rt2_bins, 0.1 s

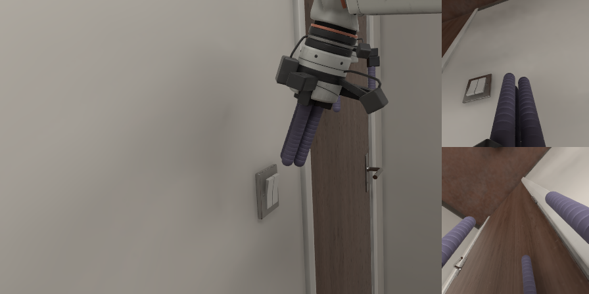R 620 -293 1327, 0 0 -100, 0 100 0, 116. L 595 136 1286, 36 2 -93, 4 100 4, 8. Camera 381 713 1403, 49 -86 -15, -87 -49 -7

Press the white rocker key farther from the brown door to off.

0 128 128 128 128 128 128 0 132 111 121 130 117 125 254
